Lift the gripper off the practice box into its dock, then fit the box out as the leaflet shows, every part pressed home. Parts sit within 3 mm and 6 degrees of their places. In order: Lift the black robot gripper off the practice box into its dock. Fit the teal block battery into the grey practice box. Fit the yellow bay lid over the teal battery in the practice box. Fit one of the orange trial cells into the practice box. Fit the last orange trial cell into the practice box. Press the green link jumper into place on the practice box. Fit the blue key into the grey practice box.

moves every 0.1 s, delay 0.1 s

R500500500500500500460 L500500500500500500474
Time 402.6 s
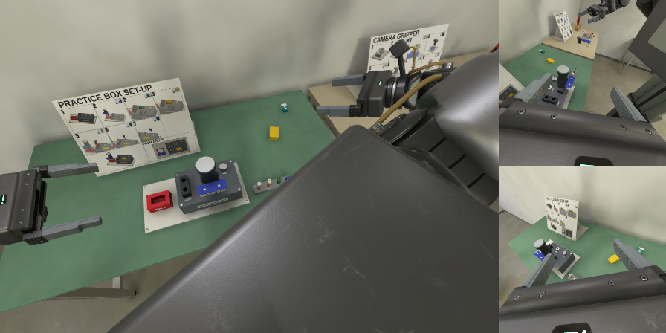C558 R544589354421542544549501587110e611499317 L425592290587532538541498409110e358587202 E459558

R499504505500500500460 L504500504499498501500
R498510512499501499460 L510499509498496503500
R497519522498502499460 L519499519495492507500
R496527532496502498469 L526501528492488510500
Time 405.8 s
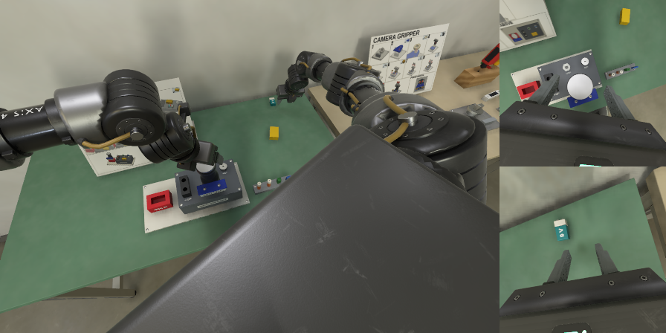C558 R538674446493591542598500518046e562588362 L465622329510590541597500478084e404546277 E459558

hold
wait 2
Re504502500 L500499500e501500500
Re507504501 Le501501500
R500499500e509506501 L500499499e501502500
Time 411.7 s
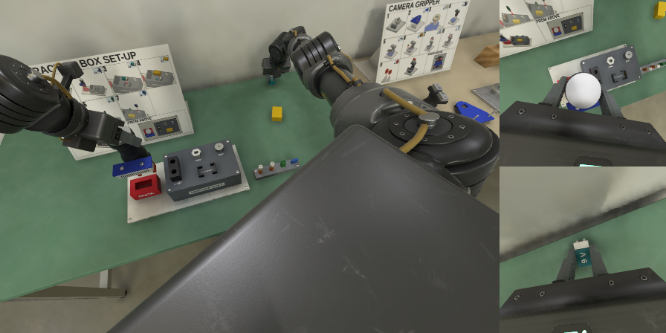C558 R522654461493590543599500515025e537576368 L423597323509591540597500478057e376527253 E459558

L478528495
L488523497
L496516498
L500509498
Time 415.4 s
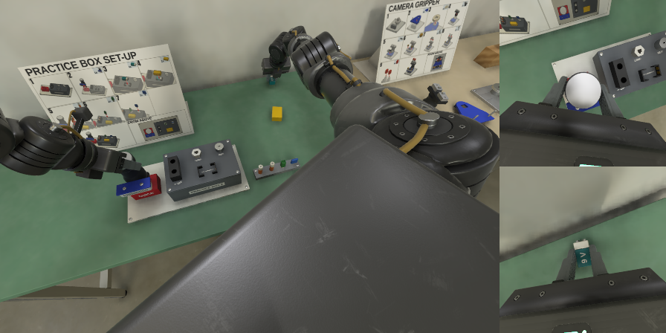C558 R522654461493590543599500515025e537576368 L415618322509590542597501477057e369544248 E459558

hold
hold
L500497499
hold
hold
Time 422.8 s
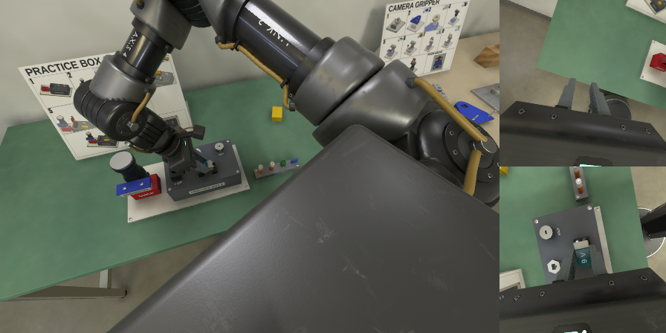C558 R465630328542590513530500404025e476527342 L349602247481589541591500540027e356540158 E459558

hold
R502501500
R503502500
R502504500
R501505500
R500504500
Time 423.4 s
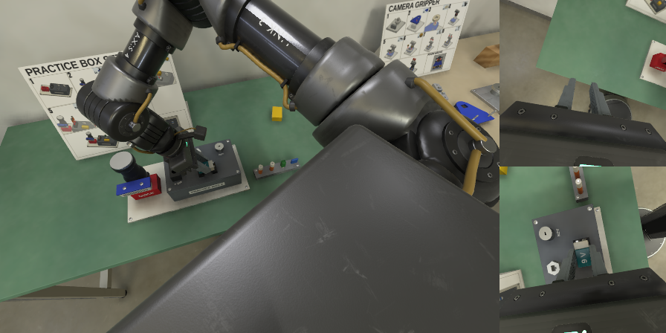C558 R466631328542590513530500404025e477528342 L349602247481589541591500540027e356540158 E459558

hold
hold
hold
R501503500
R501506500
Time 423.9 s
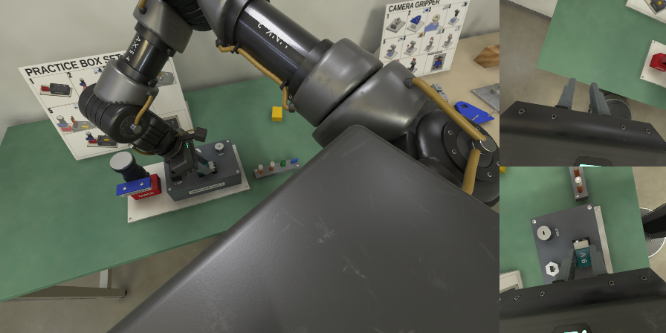C558 R466632328542590513530500404025e476529342 L349602247481589541591500540027e356540158 E459558

R500508500
R500508500
R500505500
R501504500
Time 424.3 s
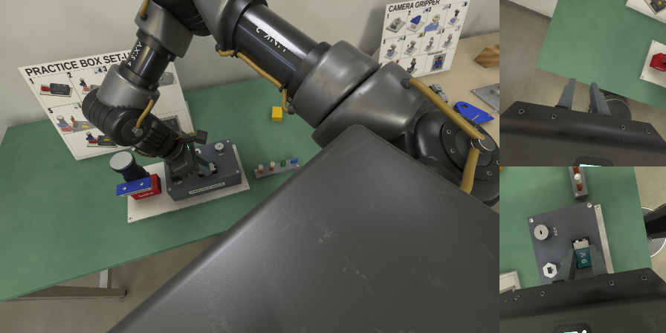C558 R466634328542590513530500404025e476531342 L349602247481589541591500540027e356540158 E459558

hold
hold
R501501500e500497499
R501499500
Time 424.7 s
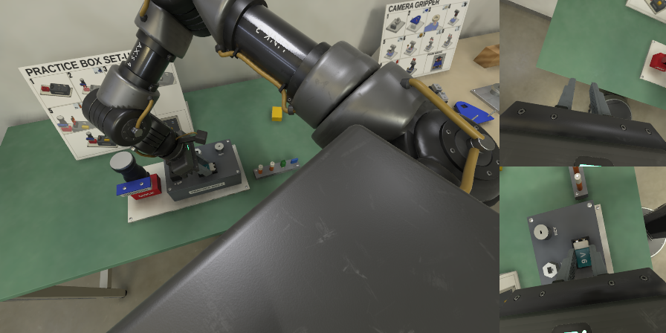C558 R466634328542590513530500404025e476531342 L349602247481589541591500540027e356540159 E459558

R501498500
hold
hold
R501499500
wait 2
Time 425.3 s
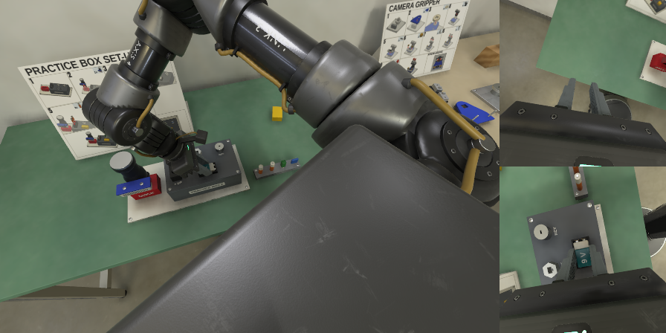C558 R466634328542590513530500404025e476530342 L349602247481589541591500540027e356540158 E459558

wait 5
R501500500500500500515
hold
hold
hold
hold
R500493500
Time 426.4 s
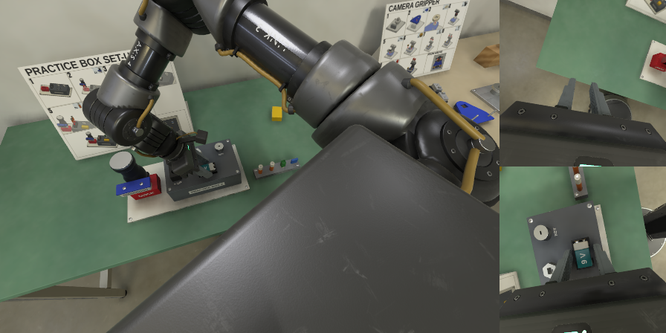C558 R466634328542590513530500404040e476530342 L349601247481589541591501540027e356540158 E459558

R500484500
R500473503500495500500
R499468507500486500500
R496467515499477500500
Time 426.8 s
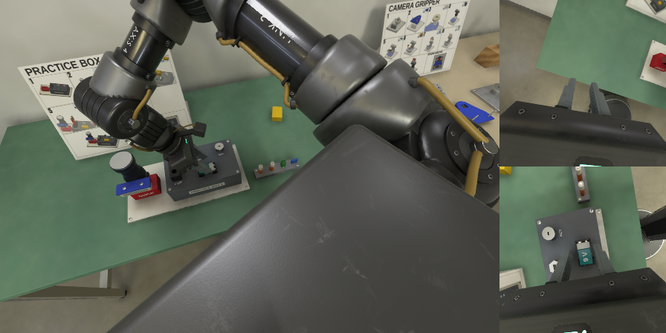C558 R466627329541590515534500406040e477525342 L349602247481589541591500540027e356540158 E459558

R493473522499470499500
R490480530499466499500e506474492
R487486535499465499500
R486491539500465500500
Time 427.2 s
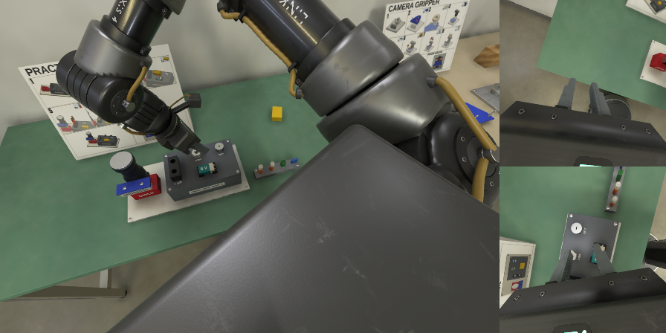C558 R462617338532590529570498428040e480514339 L349602247481589541591500540027e356540159 E459558

R484496540500465500500
R484501541500464501500
R483504539500465501500e523508524
R484506536500465502500e529517532
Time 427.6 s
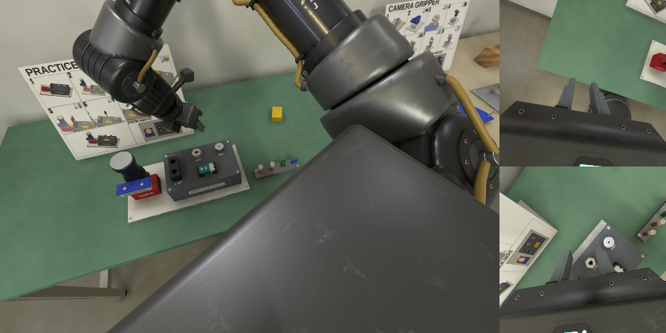C558 R455616356512590541597498476040e487511344 L349602247481589541591500540027e356540159 E459558

R486508531501465502500e533523535
R488507524501466502500e533520531
R491506517501468501500e532517526
R493504510501474501500e529515521
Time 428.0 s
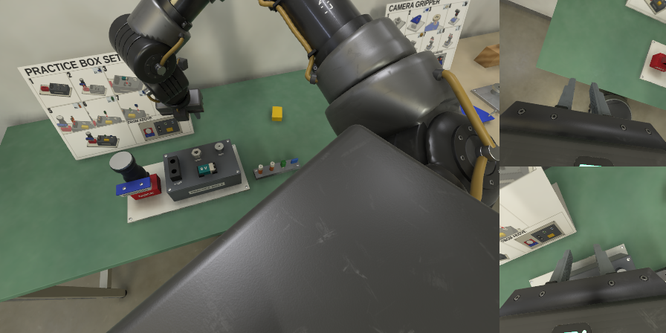C558 R450618366493590543598499517040e497517354 L349601247481589541591500540027e356540158 E459558

R496503505501481501500e523513516
R497501502500488501500
R499500501500492501500
R499500501
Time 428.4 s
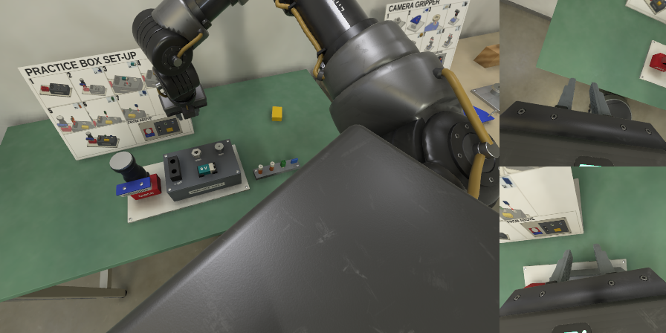C558 R449619368482590540591500542040e507522361 L349602247481589541591500540027e356540158 E459558

hold
R500500500500500500500
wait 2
B500500499
B500500491
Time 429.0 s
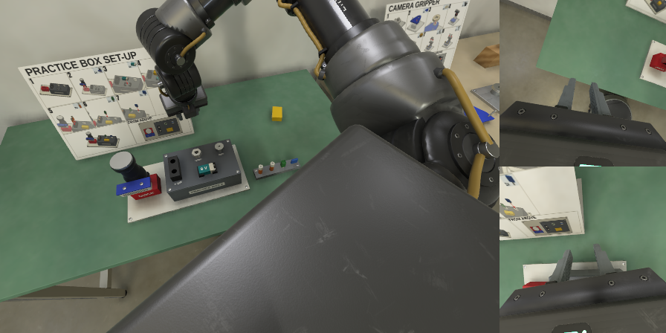C558 R449619368481590540590500543040e508522361 L349602247481589541591500540027e356540158 E459558

B500500478
B500500462
L501500503 B500500449
R502501502 B500500438
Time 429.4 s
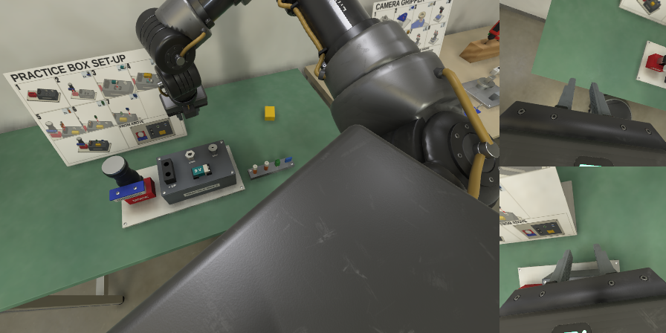C558 R449619368481590540590500543040e508522361 L349602247481589541591500540027e356540159 E459558

R502500501 B500500431
R502500500 L501499501 B500500427
B500500425
B500500428
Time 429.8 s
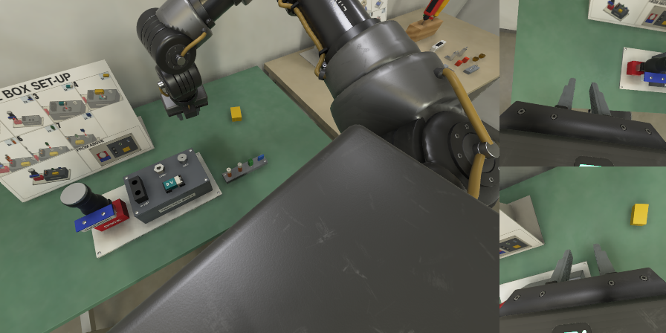C558 R449619368481590540590500543040e512522361 L349602247481589541591500540027e354540163 E459558

B500500432
B500500441
L500500499 B500500453
L500500498 B500500467
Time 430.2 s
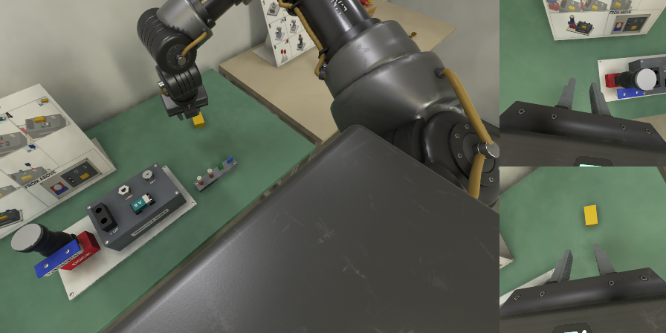C558 R449619368481590540590500543040e508522361 L349602247481589541591501540027e356540159 E459558

R499499499 B500500482
R498499499 L499500497
L499500497
R499500499
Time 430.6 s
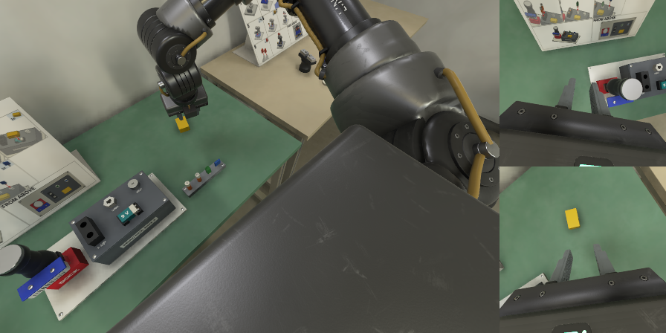C558 R449619368481590540590501543040e508522361 L349602247481589541591501540027e356540158 E459558

hold
hold
hold
hold
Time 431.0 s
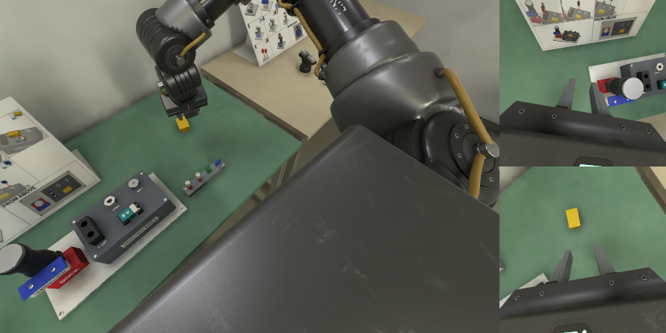C558 R449619368481590540590500543040e507522361 L349602247481589541591501540027e356540158 E459558

hold
E508500
E531500
E564500
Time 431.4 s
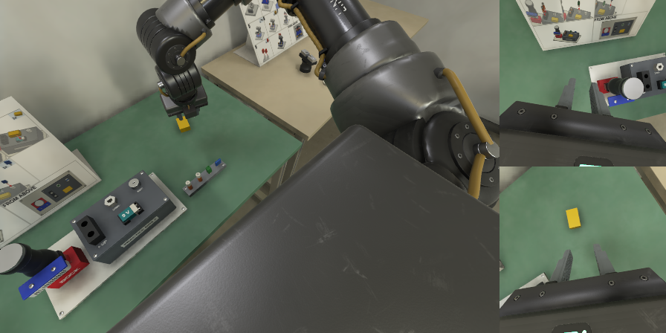C558 R449619368481590540590500543040e508522361 L349602247482589541592500540027e356540159 E459558

E596500
E620500
E627500
E618500
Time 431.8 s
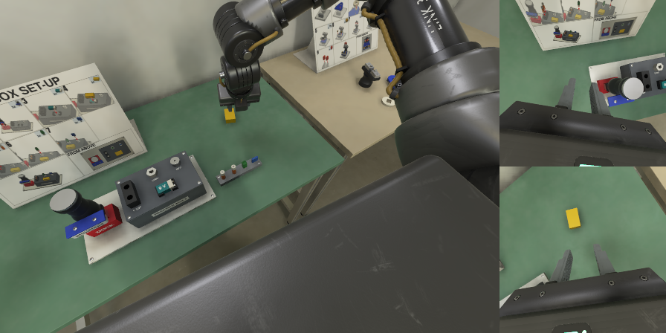C558 R497619376495590544599500511040e550522350 L363602295496589545600501508027e340540209 E478558

E591500
E555500
hold
hold
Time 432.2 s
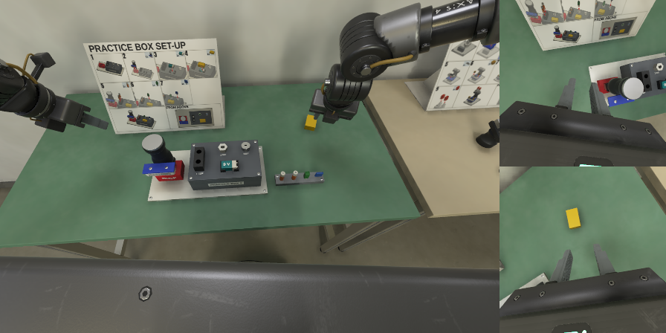C558 R558619363514590542595500468040e595522317 L402602344515589543594500465027e345540276 E503558

hold
hold
hold
hold
R501504508500500500518
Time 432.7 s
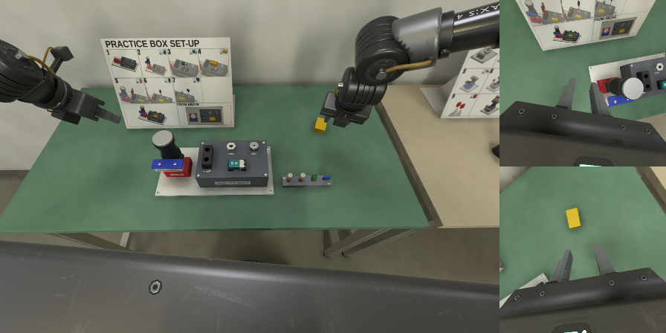C558 R562619361515590541594500465040e598522313 L406602348517589542593500462027e347540281 E505558

R503509518
R505515531
R506520540e495526509
R507527546e493536511
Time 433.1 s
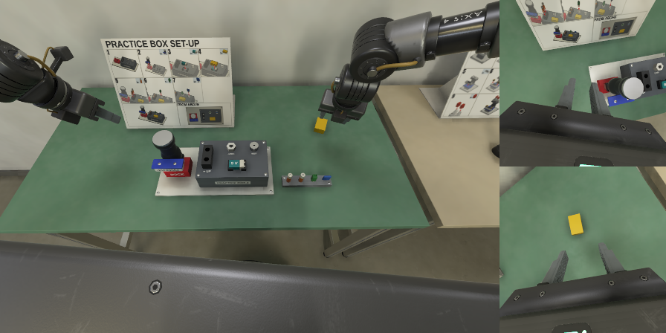C558 R563624370515590541594500465058e597526315 L406602348517589542593501462027e347540281 E505558

R508533546500500500500
R507535539
R505534529
R502527516e494530504
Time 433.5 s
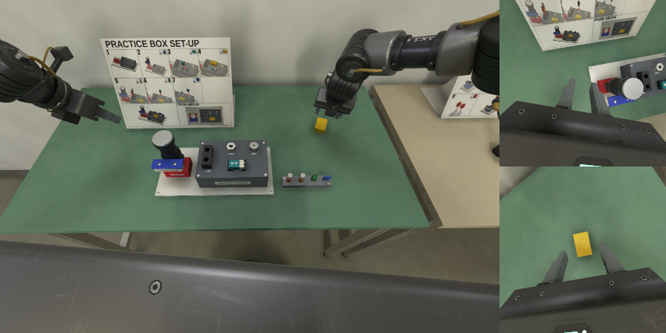C558 R566637386515590540594500465058e592540320 L406602347517589542593501462027e347540281 E505558

R501519506e500523501
R501512501
R501507500
hold
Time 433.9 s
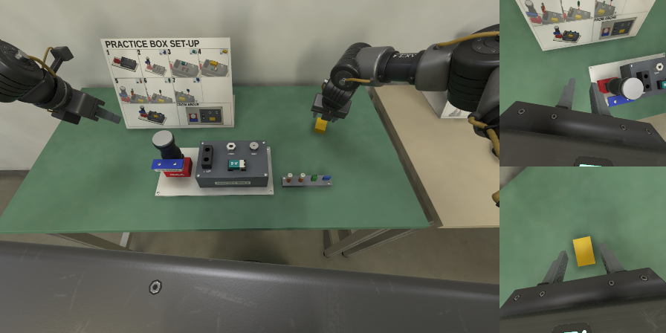C558 R567644389515590541594500465058e590549321 L406602348517589542593501462027e347540281 E505558

hold
hold
hold
R500508500
R500516500
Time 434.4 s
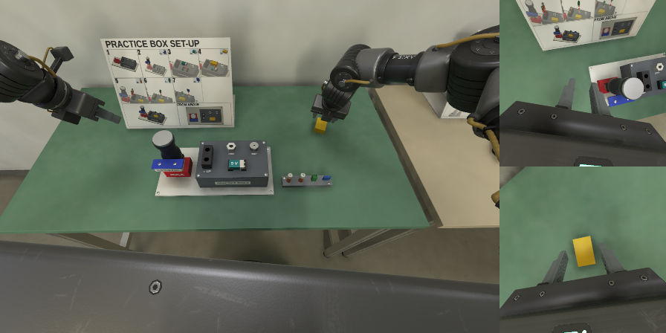C558 R567644389515590541594500465058e590550321 L406602348517589542593500462027e347540281 E505558

R499521500
R499520500
R500515500
R501509500
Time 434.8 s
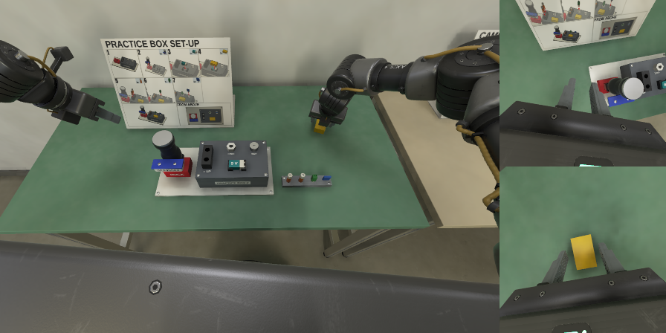C558 R566652389515590541594500465058e589555321 L406602347517589542593500462027e347540281 E505558

R500504500
R500503499
hold
hold
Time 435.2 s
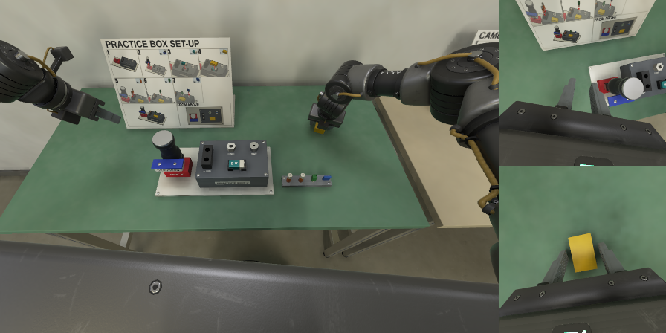C558 R566654389515590541594500465058e588557321 L406602348517589542593501462027e347540281 E505558

R500500500500501500460
R500500500500501500460
R500500500500500500460
R500500500500500500460
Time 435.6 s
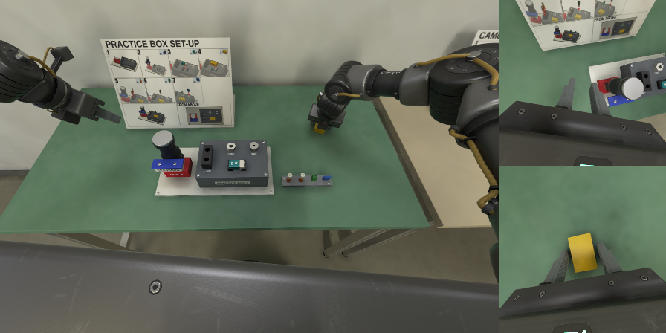C558 R566654389516590541593500464047e588557321 L406602348517589542593500462027e347540281 E505558

R500500500500500500460
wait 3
R500491499500499500500
R497482498500497500500
R489472494500491500500
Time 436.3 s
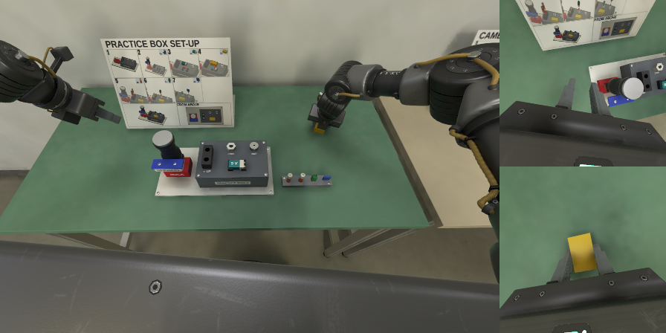C558 R566654389515590541594500465038e588557321 L406602347517589542593500462027e347540281 E505558

R478467488499483500500
R466465481499475500500
R458465476499469500500e511466494
R453467471499466500500e507469495
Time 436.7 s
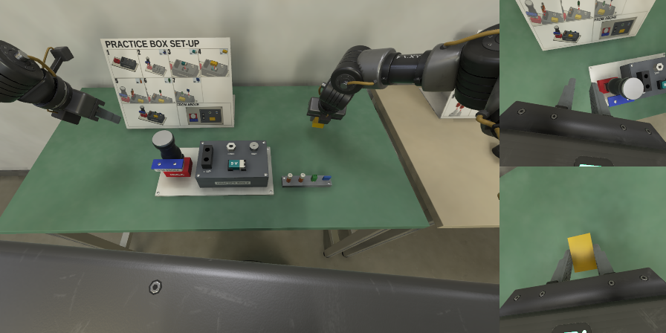C558 R558641385507590543599500485038e593546320 L406602348517589542593500462027e347540281 E505558

R451470469499465500500e504471495
R450473467499465501500e502477496
R449476465499465501500e498479497
R449478464500466501500
